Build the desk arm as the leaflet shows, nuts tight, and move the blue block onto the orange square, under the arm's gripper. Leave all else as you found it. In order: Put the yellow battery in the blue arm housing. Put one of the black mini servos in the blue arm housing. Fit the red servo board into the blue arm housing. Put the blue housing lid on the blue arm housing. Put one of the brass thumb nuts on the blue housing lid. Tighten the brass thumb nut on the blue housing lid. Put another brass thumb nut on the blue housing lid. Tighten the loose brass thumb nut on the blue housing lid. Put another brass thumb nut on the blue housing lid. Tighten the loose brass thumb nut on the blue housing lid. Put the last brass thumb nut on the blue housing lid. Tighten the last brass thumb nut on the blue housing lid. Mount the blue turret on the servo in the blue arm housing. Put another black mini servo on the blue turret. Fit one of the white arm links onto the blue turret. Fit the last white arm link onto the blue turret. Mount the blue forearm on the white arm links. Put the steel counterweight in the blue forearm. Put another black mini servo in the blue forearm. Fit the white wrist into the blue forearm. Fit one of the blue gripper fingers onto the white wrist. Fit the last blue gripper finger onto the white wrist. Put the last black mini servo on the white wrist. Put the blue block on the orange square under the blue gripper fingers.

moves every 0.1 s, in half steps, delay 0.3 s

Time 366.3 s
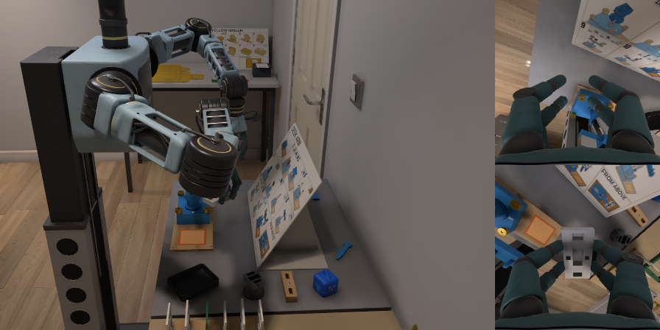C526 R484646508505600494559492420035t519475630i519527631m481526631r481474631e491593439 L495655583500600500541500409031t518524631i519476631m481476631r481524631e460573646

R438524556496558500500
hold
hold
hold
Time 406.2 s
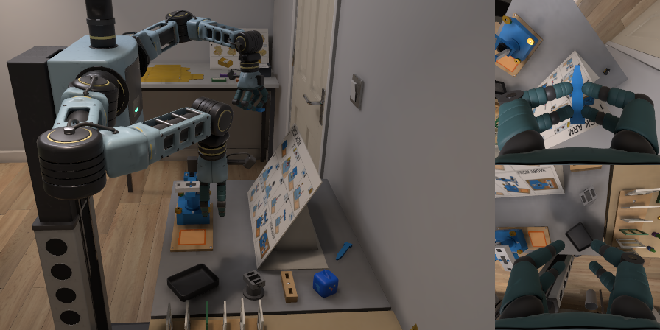C526 R487635474500598518501518402035t519475630i519526631m481525630r481473631e443580404 L508626592511599488572500569009t518512608i519487608m481487608r481513608e444569650

R500474654542514497500t500505499i500492498m500492498r500508498 L467560390437594482500e527540492
R502474652542512497500t500497501i500506502m500506502r500494502 L471558394439590490500e552540477
R504472655542512497500t500498501m500505502 L474554402442582496500
R506474655542512495500 L481538429458558499500
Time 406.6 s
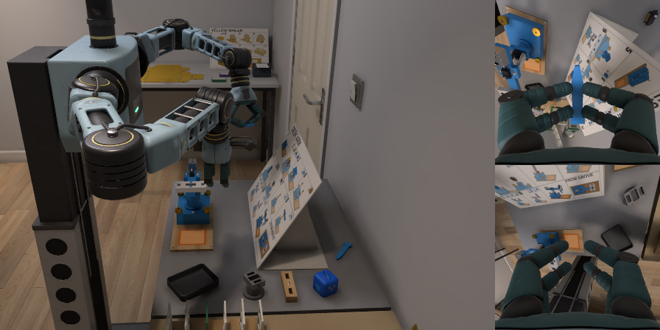C526 R488631499502593537494537407021t519480630i519517629m481517629r481482629e457582409 L503635574510589455597502525009t518512608i519487608m481487608r481513608e443576651

R506474653542514495500t500498501 L489522457
R504474647540514495500 L493508482486514499500
R501476632536512494500 L494502494494504498500
R501492604526508494500
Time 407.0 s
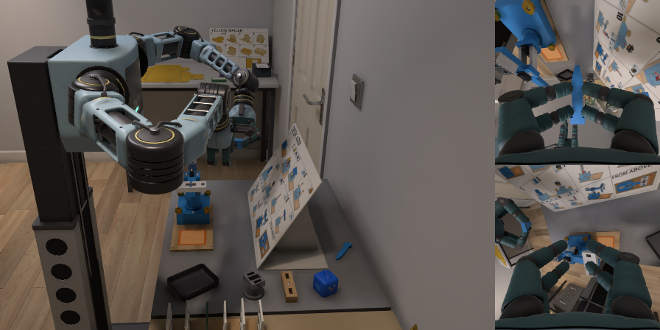C526 R490627523507583555489555418027t519478631i519521631m481522631r481478631e471585420 L499643560488573433599501484009t518512608i519487608m481487608r481513608e452581647

R503508572
R505524548
R506528534
R503522522
